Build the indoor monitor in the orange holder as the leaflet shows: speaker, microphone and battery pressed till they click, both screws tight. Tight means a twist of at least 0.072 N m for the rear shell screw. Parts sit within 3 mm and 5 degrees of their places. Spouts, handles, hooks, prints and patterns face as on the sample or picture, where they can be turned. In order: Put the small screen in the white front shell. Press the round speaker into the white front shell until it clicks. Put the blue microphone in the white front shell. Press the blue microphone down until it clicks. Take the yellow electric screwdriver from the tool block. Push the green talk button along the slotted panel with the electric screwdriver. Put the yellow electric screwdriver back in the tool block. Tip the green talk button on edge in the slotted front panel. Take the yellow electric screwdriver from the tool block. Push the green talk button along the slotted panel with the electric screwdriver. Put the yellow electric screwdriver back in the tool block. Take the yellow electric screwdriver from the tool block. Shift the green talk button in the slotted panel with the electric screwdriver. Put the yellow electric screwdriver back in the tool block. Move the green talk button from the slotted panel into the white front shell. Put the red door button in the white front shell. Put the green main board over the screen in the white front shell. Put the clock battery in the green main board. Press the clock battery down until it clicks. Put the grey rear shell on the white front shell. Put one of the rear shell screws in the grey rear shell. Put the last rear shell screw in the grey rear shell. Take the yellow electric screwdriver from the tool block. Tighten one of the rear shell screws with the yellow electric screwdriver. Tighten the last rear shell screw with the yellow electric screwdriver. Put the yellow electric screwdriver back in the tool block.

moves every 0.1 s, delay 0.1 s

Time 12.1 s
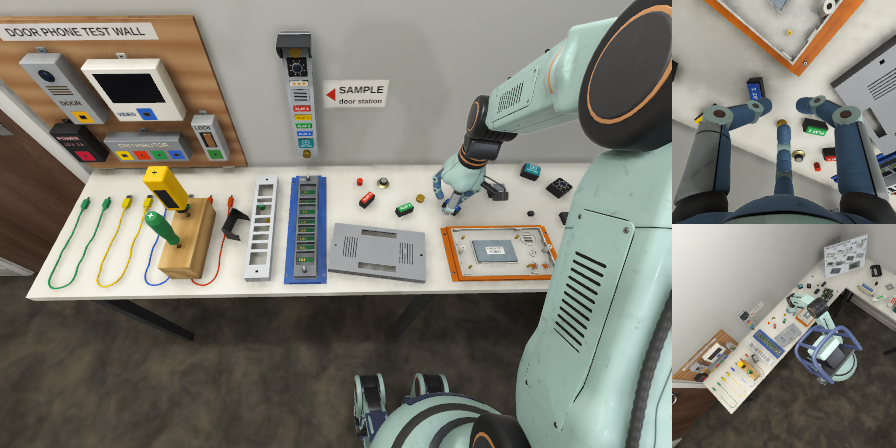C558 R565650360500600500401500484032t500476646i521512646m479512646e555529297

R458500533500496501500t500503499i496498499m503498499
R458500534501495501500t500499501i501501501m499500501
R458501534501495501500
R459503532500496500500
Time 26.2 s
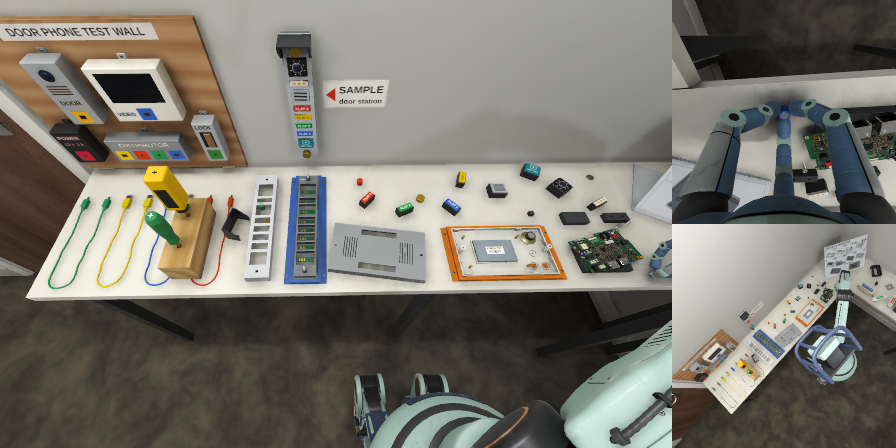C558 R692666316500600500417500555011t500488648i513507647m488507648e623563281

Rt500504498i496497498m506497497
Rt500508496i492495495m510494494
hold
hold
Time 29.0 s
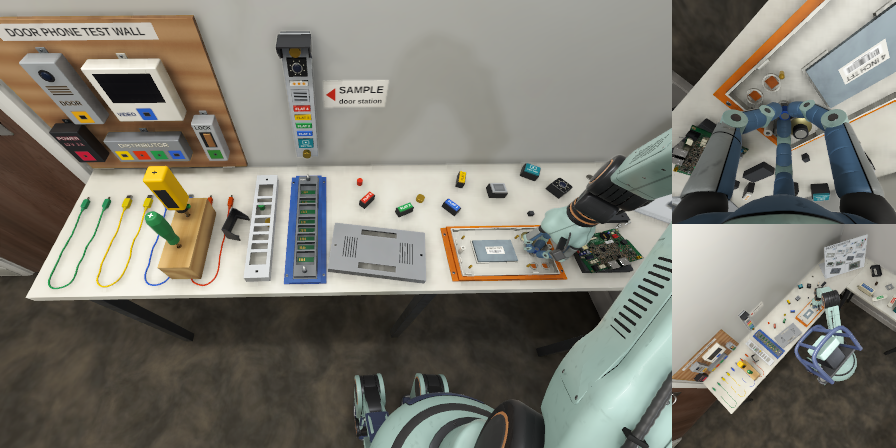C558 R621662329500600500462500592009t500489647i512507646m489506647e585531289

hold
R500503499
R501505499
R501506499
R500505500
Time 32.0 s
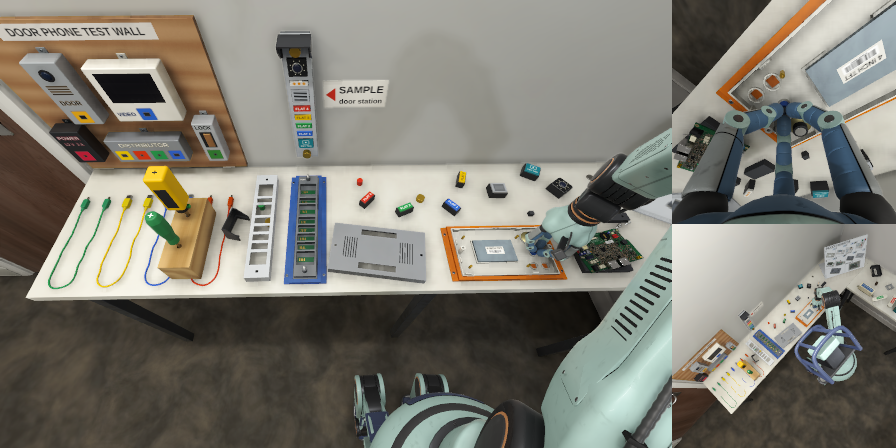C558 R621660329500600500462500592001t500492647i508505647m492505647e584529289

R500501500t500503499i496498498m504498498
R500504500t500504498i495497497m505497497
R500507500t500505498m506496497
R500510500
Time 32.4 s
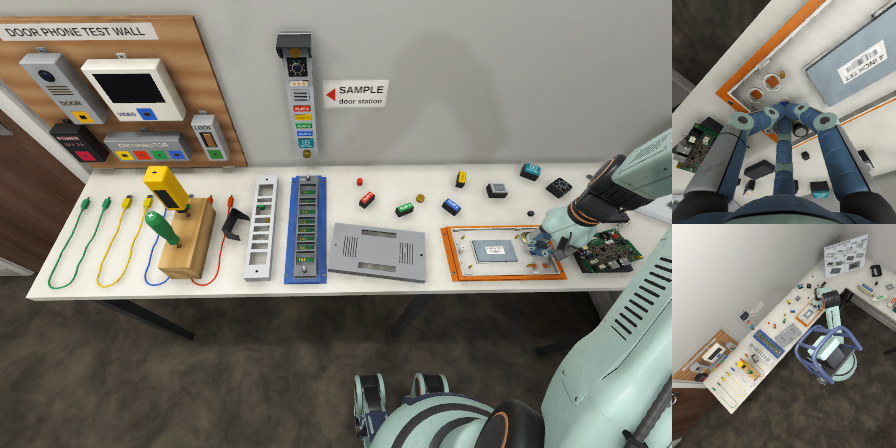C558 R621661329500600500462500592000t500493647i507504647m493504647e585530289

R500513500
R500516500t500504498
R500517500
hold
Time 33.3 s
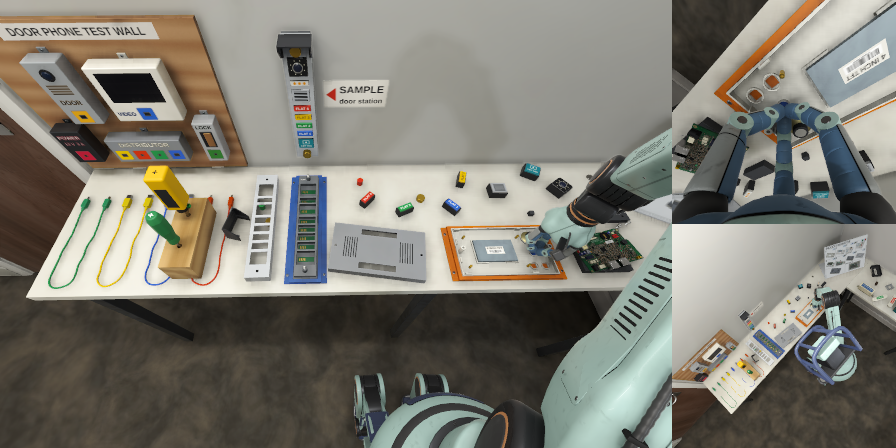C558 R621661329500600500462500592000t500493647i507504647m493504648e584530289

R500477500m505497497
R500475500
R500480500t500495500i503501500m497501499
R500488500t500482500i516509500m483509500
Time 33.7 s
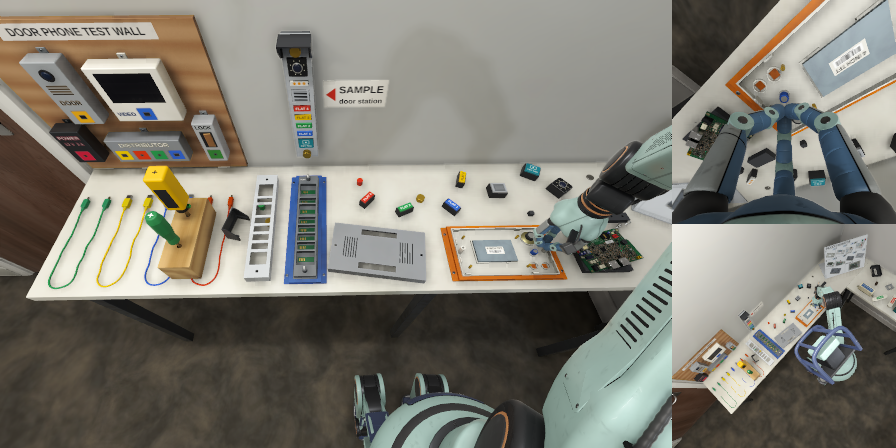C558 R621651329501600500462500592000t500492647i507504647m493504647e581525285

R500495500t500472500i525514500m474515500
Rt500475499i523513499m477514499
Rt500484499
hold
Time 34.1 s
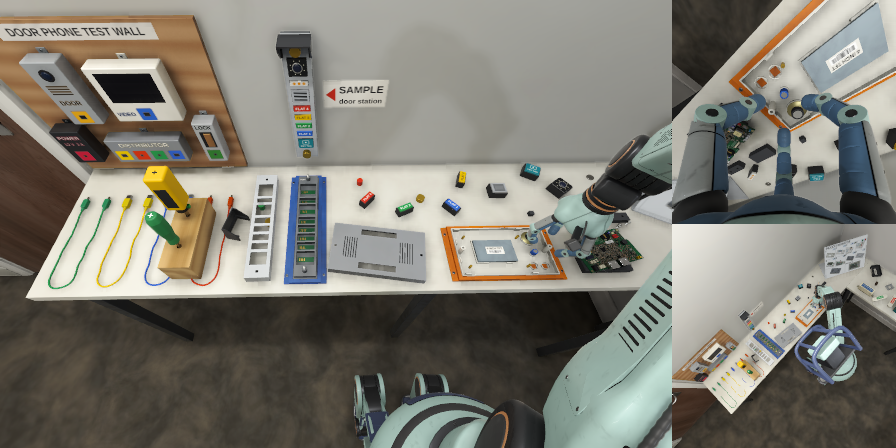C558 R621650329500600500462500592053t500465647i529517647m470517647e581524284

Ri503502500m497501500
hold
B499503500
B499509500
B499517500
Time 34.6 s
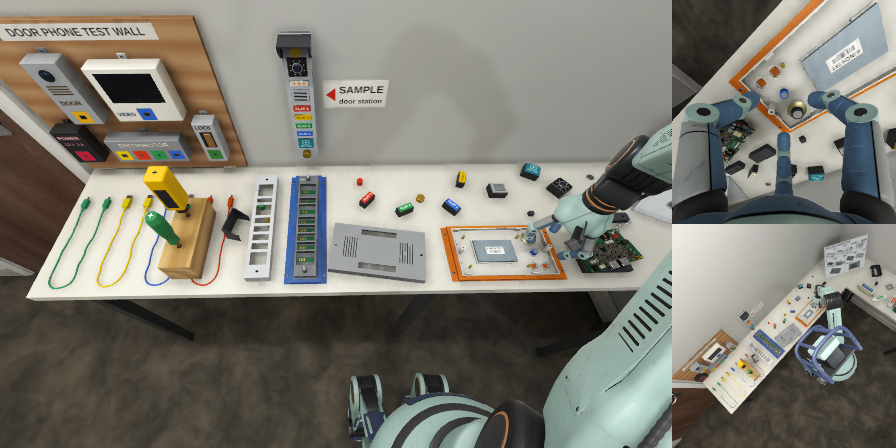C559 R621650329500600500462500592062t500461647i534519646m466519646e579524284

B499523500
B498528500
B497531499
B497534499
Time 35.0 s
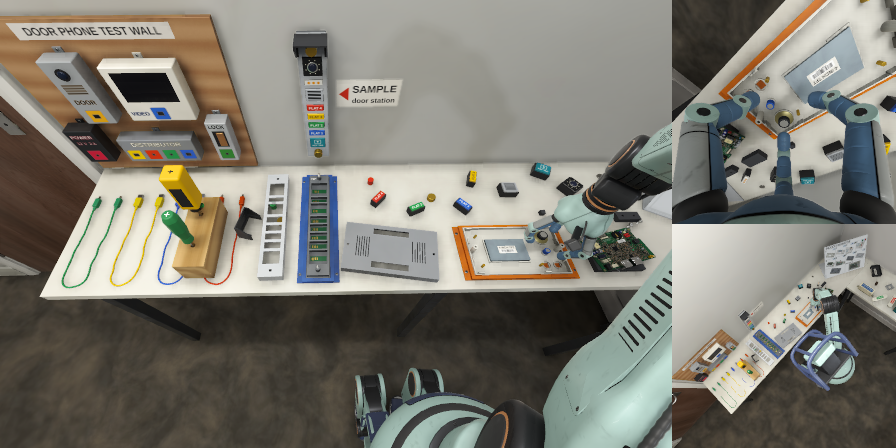C559 R621650329500600500462500592062t500461647i534519646m466519646e579524284

B498534500
B498533500
B498531500
B498527500
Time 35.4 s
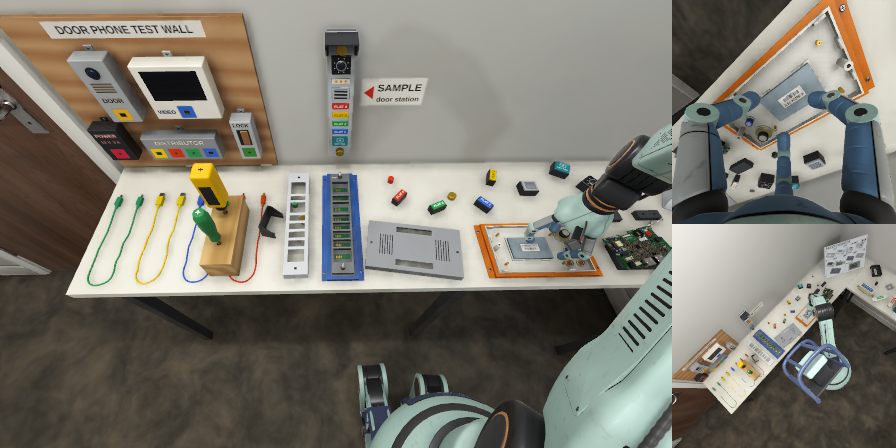C559 R621650329500600500462500592062t500461647i534519646m466519646e581524284

B498523500
B499517500
B500511500
hold
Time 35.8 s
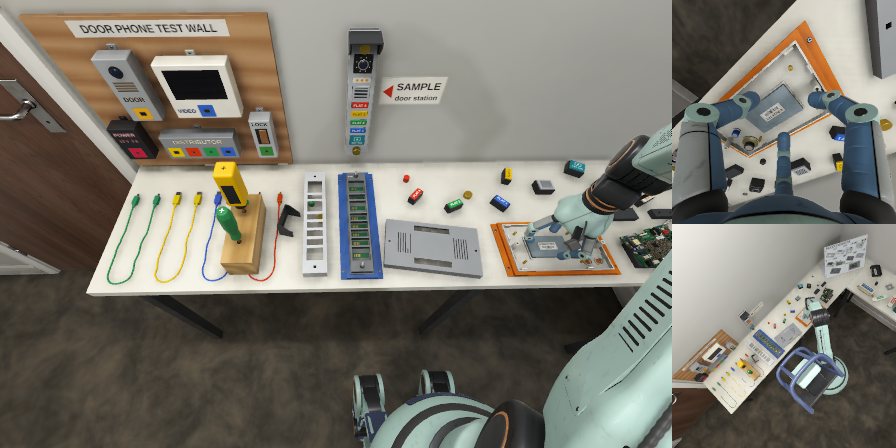C558 R622650329501600500462500592062t500461647i534519646m466519646e581524284

hold
hold
hold
hold
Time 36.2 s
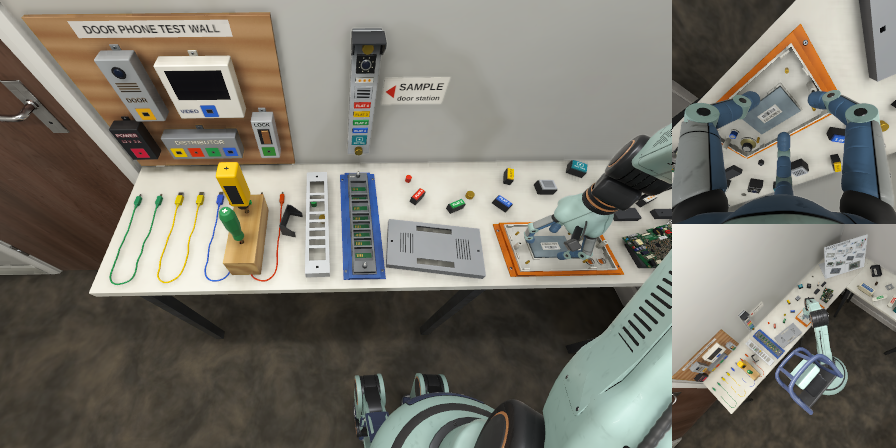C558 R621650329500600500462500592062t500461647i534519646m466519646e581524284

R495498501
R489497501500499500500
R478494502500497500500
R468490504500496500500
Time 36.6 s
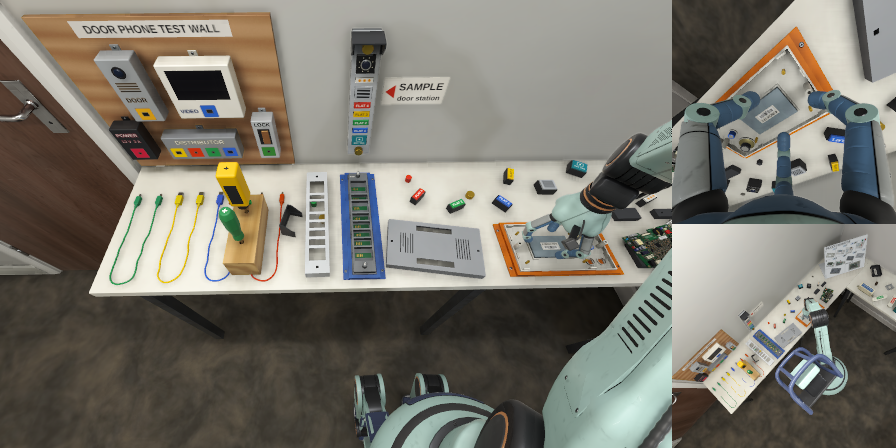C558 R618649329500600500461500592062t500461647i534519646m466519646e578523283

R459487505500495500500
R452485505500494500500
R449484505500494501500
R449484506500494501500
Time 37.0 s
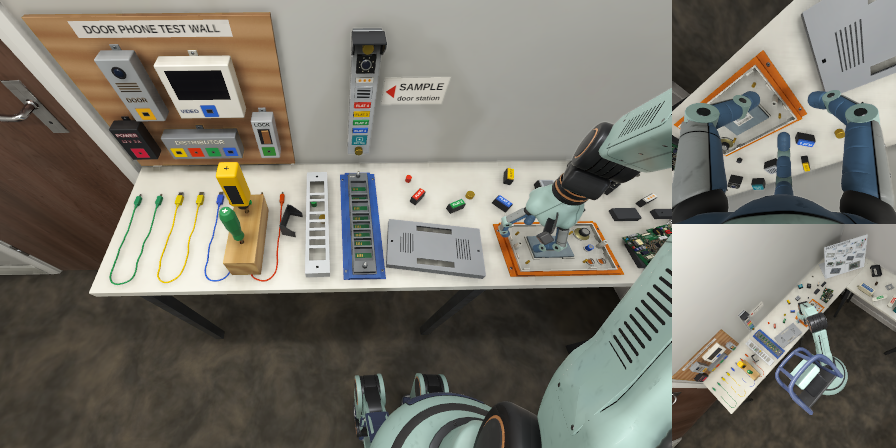C558 R599643331501600500453501588062t500461647i534519646m466519646e567517279

R448484506500494501500
R448484506500494501500
R449484505500494501500
R449484506500494501500
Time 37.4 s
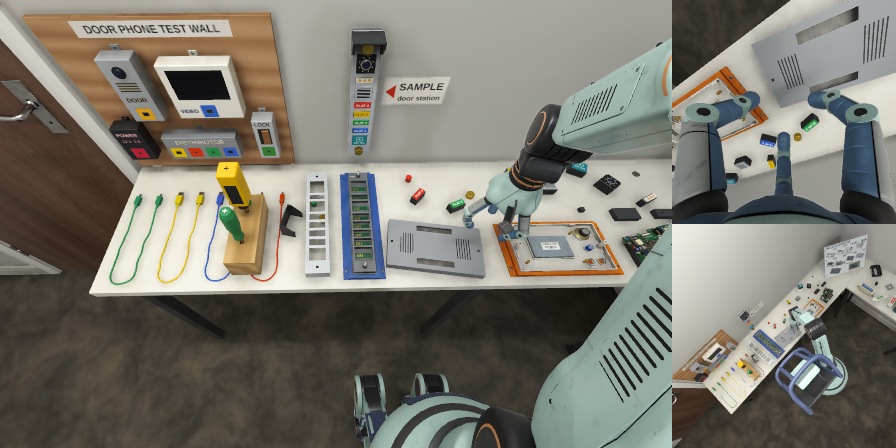C558 R577636334501600500446500584062t500461647i534520646m466519646e557512274

R449484506499494501500
R449484506499493501500
R449484506500493501500
R449484505500494501500
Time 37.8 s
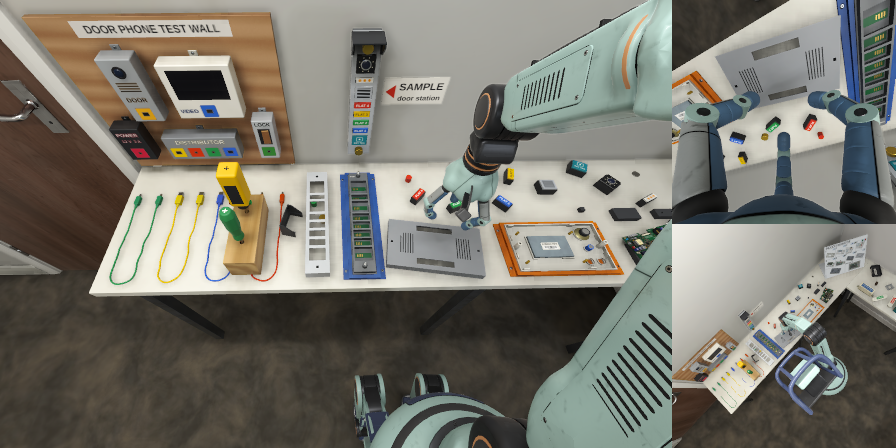C558 R555629337501600500437501578062t500461647i534520646m466519646e551510270

R450484506500494501500
R449484506500494501500
R449484506500494501500
R449484506500494501500
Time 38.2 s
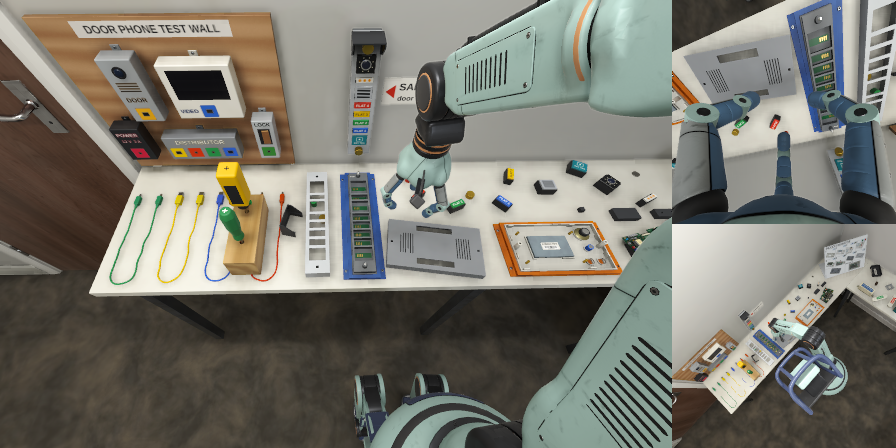C558 R532622339501600500431501572062t500461646i534520646m466519646e545510269

R449484505500494501500
R449485505500494501500
R450485506500494501500
R449484506500494501500
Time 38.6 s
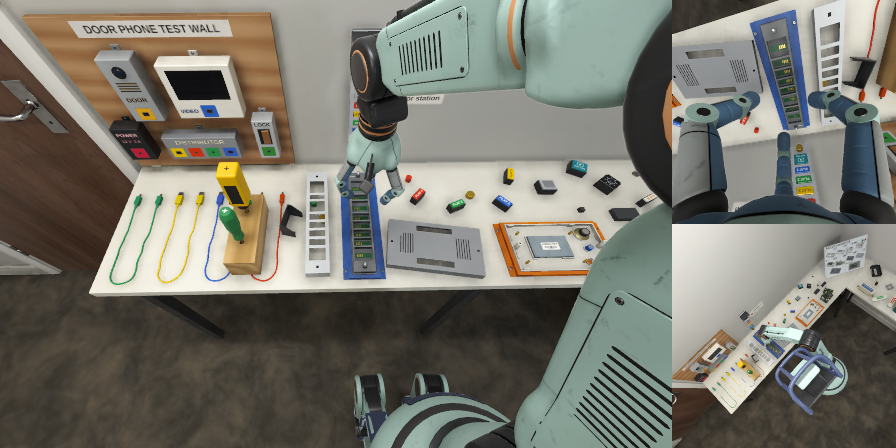C558 R513616342501600500425501566062t500461646i534520646m466519646e541511271

R450485505500494501500
R449485505500494501500
R449487506500494501500
R448490506500495501500
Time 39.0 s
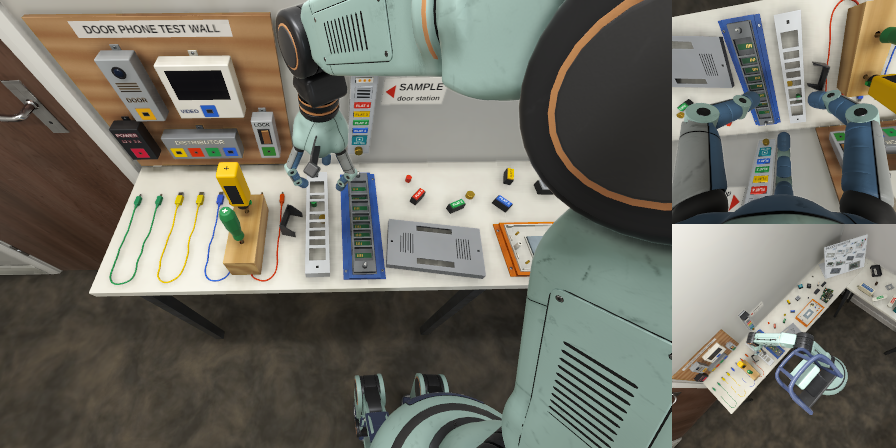C558 R488608345501600500419501558062t500461646i534520646m466519646e530516277

R447493506500496501500
R448495505500496501500
R447497505500496501500
R448500506500497500500
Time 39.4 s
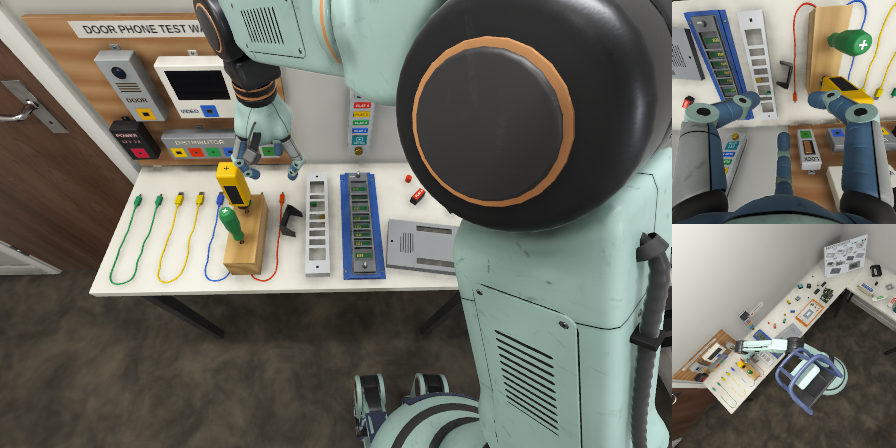C558 R465605348500600500415500553062t500461646i534520646m466519646e517525283

R455501505500498500500
R463501504500498501500
R474500503
R484500502
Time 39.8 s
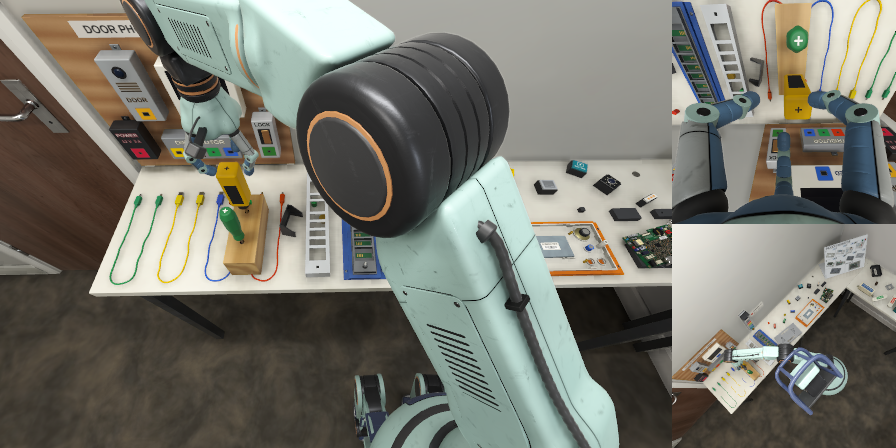C558 R448605350501600500413501550062t500461646i534520646m466519646e508534287

R493500501
hold
hold
R501500500500499500500
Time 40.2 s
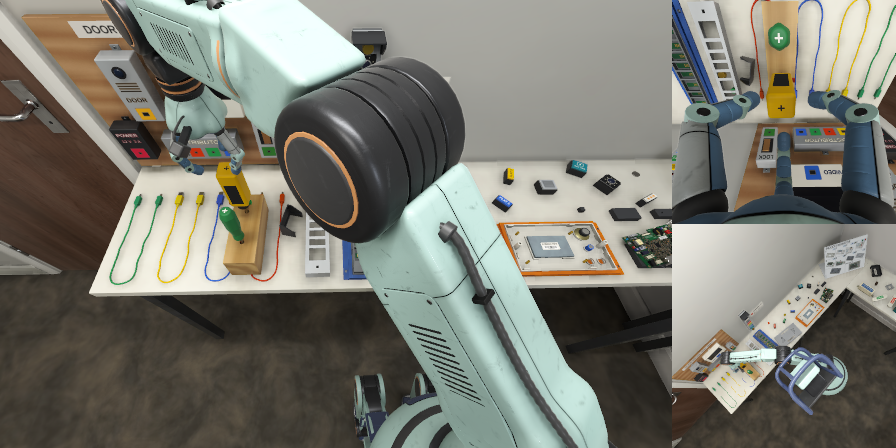C558 R443605350500600500413500550062t500461646i534520646m466519646e504537288

hold
hold
hold
R501504501
R502509502
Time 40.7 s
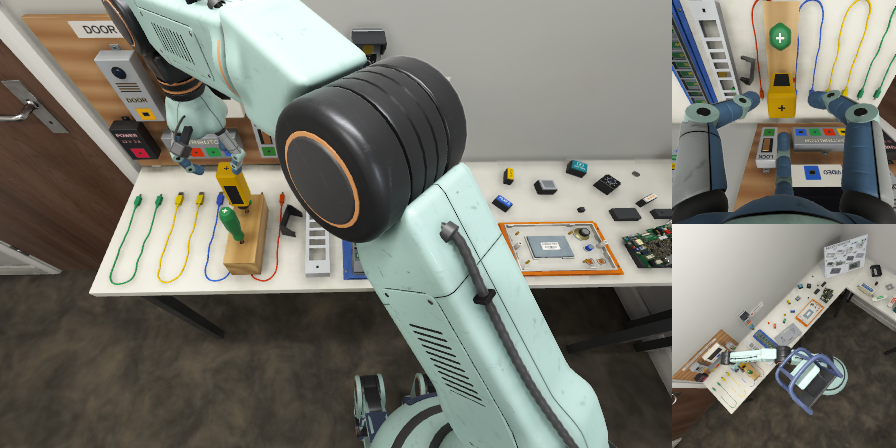C558 R444606350500600500413500549062t500461646i534520646m466519646e504537288

R503518503
R502526503
R501531501
R500531500
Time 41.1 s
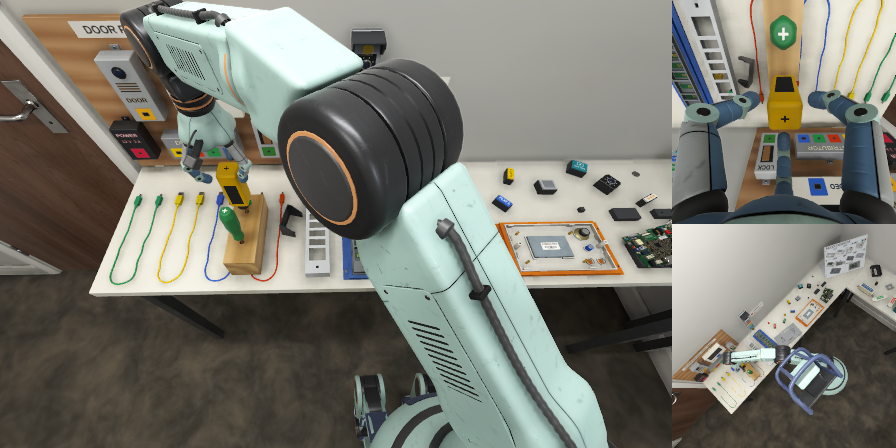C558 R445616351500600499413500549062t500461646i534520646m466519646e504539290

R500529500
R500527501
R500518502
R500508503
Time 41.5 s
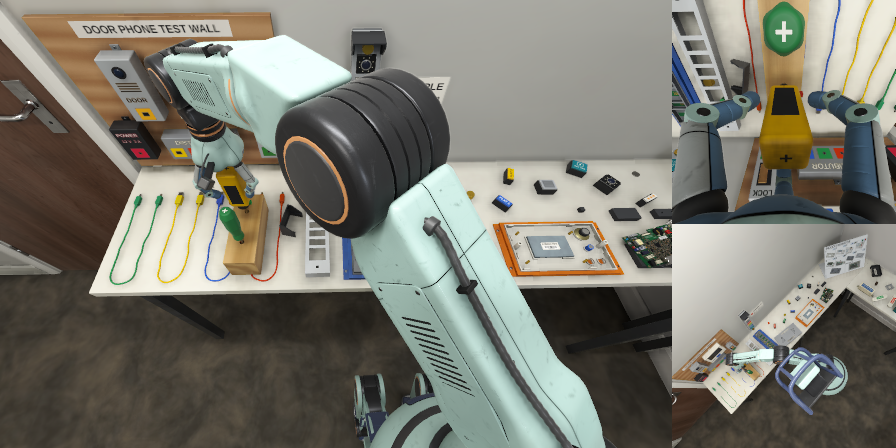C559 R445627351500600499413500549062t500461646i534520646m466519646e503541291

R500502503
hold
R500500500
Rt500506500i495497500m505497500
Rt500512500i490494500m510494500
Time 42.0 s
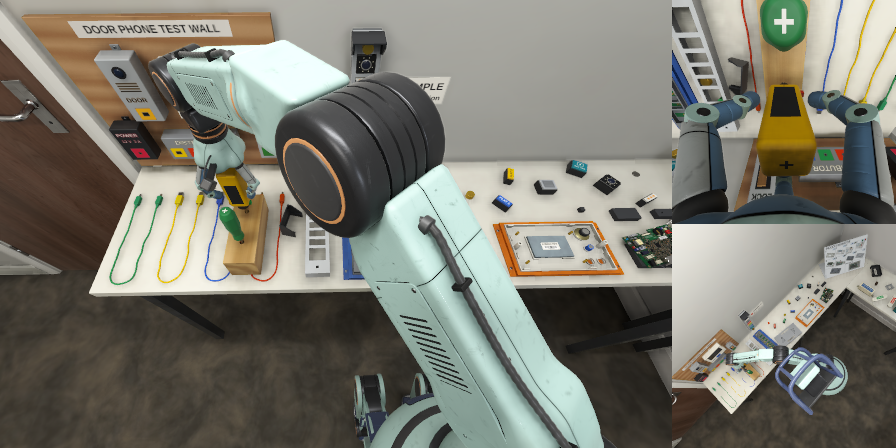C558 R445628352500600500413500549062t500461646i534520646m466519646e503542292

Rt500512500i490494500m510494500
hold
Rt500509496i487492494m512494495
Rt500521490i473483484m524486486
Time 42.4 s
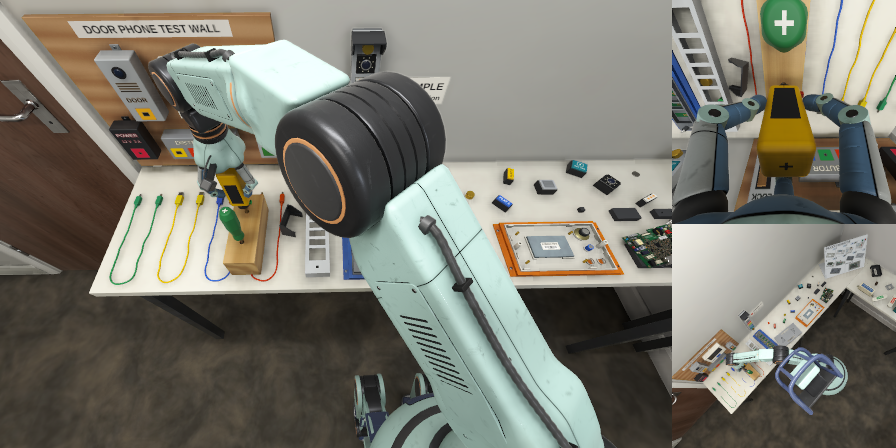C558 R445628352500600500413500549044t500470647i527517647m475514647e503542292

Rt500529484i463477474m533481476
Ri465477476m532483478
Rm531484479
Ri467476477m531484480
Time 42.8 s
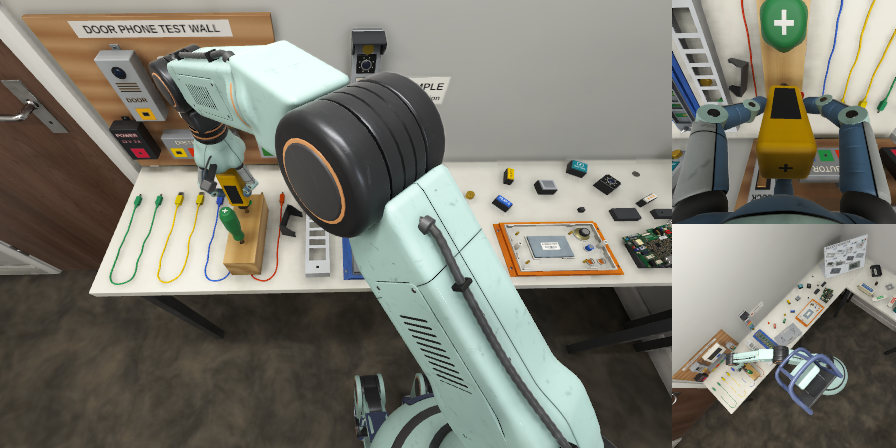C558 R445628352500600500413500549039t500472645i525517646m478512645e503542292

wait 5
Ri467475476
R500499500
hold
hold
R500494500
R500487500
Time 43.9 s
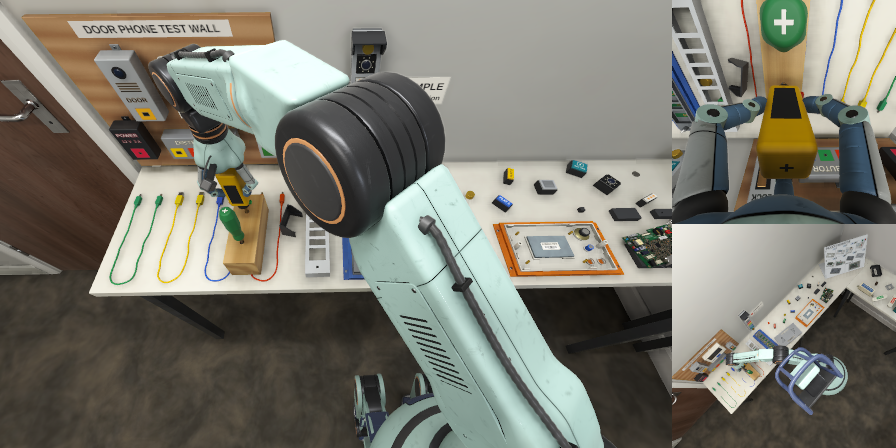C558 R445628352500600499413500549039t500472645i525516646m478512644e503542292

R500480500i467474476m530484481
R501475500
R501472500
R500472499500499500500
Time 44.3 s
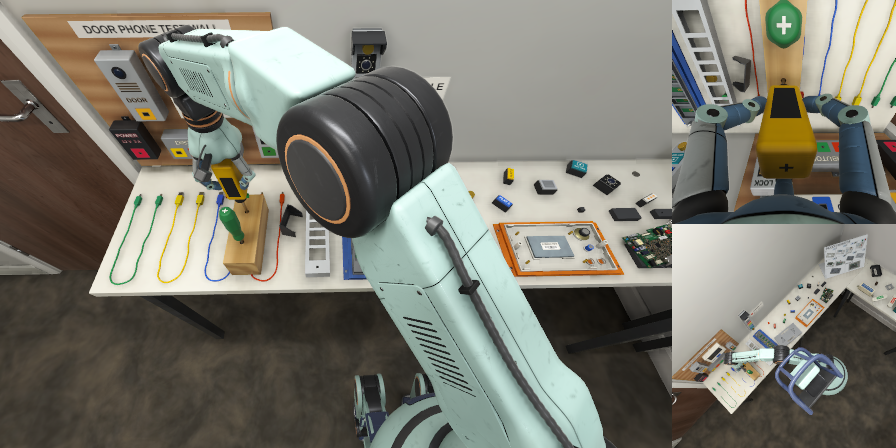C558 R445619352500600500413500549039t500471645i526516646m478512644e504539290

R500472499
R502473499501497500500
R509481497502488500500
R516489494504479500500
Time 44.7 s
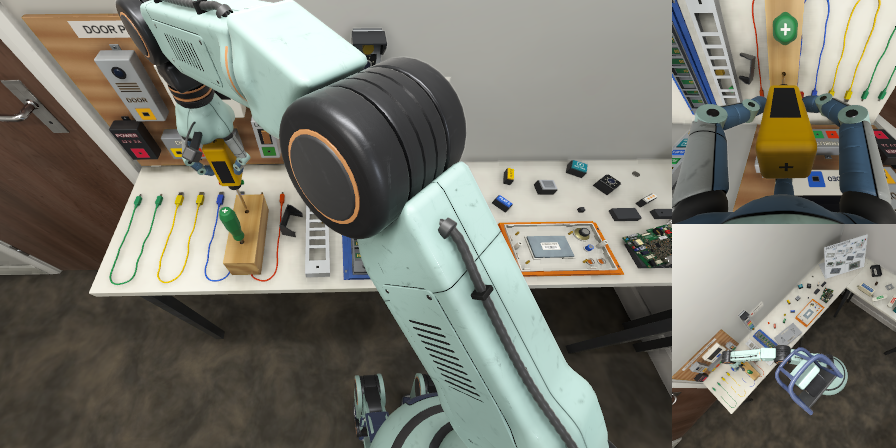C559 R446607352500600501411499545039t500471645i526515646m478512644e507535288

R520495493505474499500
R520497493505472499500
R520499493505472498500i467474476m529485482
R520500492505472498500
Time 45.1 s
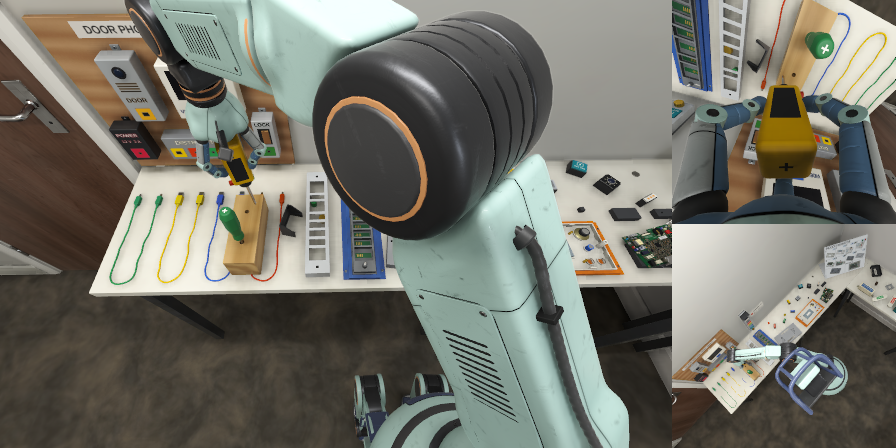C558 R454606349499600508400498507039t500471645i526515646m479512644e515525282

R519500492505472497500
R518501492506473496500
R516503492506473496500
R516504492507473495500
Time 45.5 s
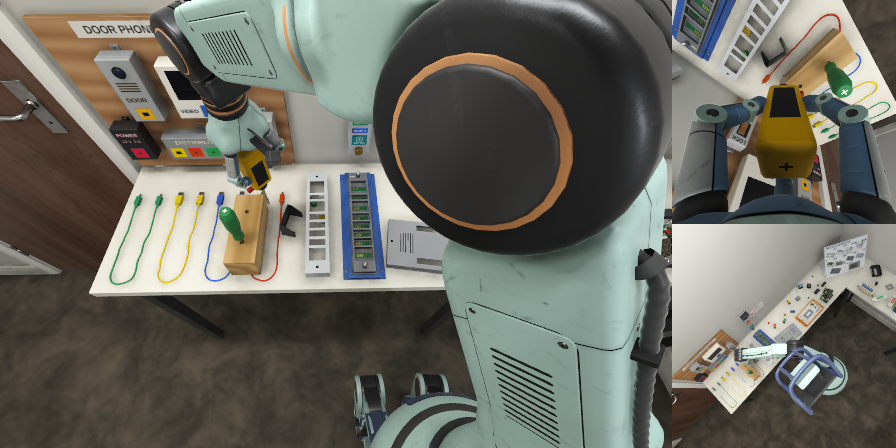C558 R462606346499599515406504465039t500471645i526515646m479512644e522518275

R515505492507473494500
R513506491508473494500
R512507490508474493500
R512508490509474492500
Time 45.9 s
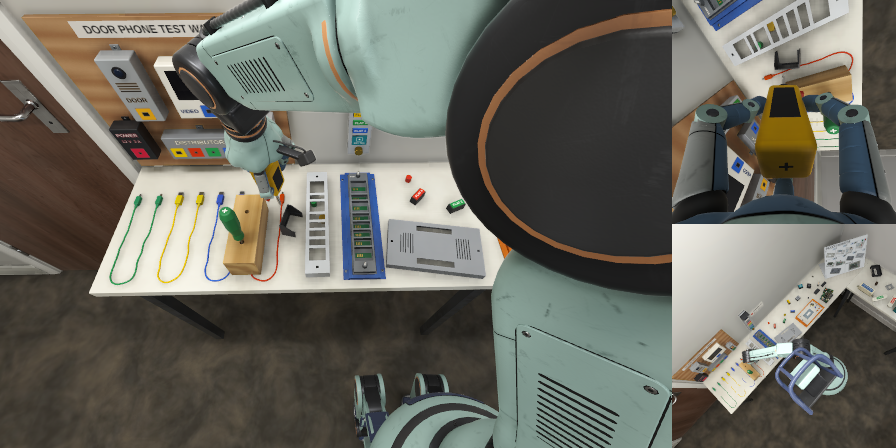C558 R468609343498597524426515435039t500471645i526515646m479513644e526514271

R511510490509474491500t500529485i467474475m528485483
R510510490509475491500
R510511490509475490500
R510510490509476489500
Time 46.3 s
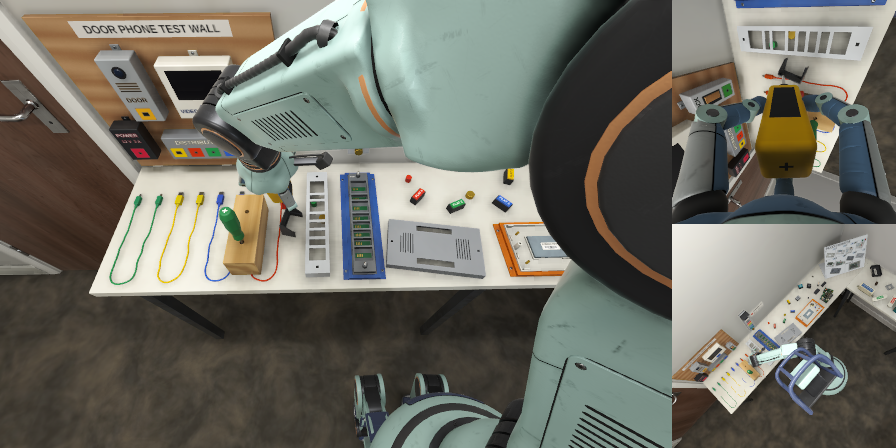C558 R473613338498593538464535414039t500471645i527515646m479513644e531510265

R510511490509476488500i466474474m526484483
R510510490509477487500
R510510490509477487500
R511511490509477486500
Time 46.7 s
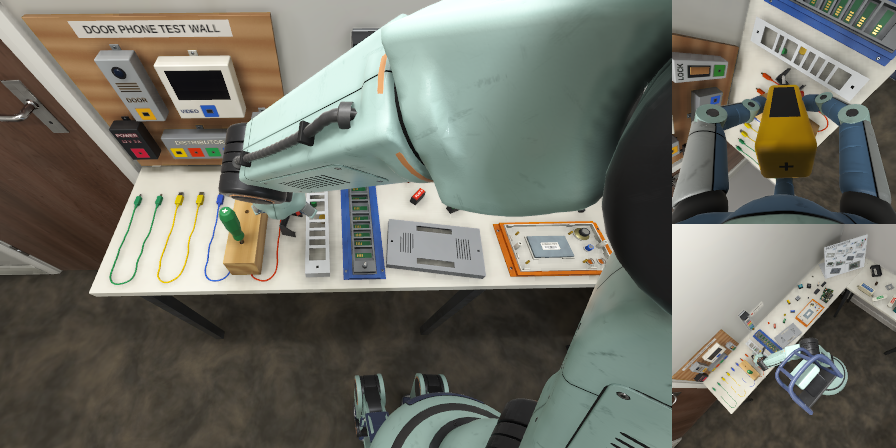C558 R477618334499587550504550413039t500471645i527514646m479513644e532509262

R511511491509478485500
R510511490510478484500m526485484
R510511490510479483500
R510511491509480483500
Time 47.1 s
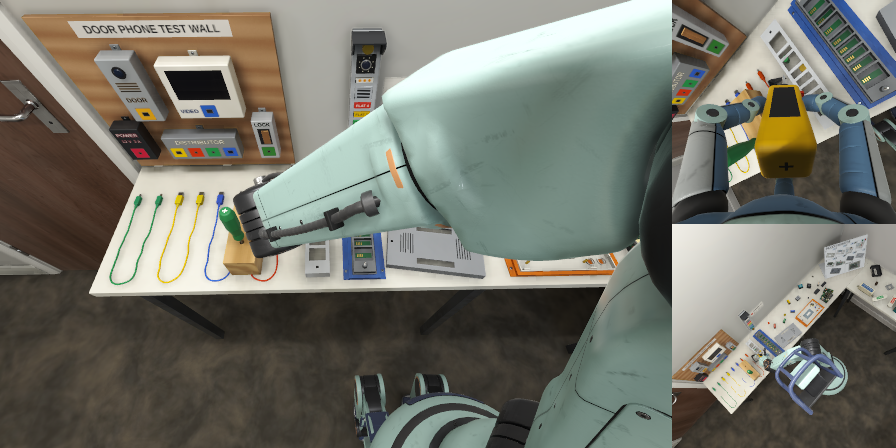C558 R482623330499579561544555429039t500471645i527515646m479513644e532509261

R509514494508481484500
R508516498507483485500i465474474m525484485
R505515502505490490500
R502511504503496496500
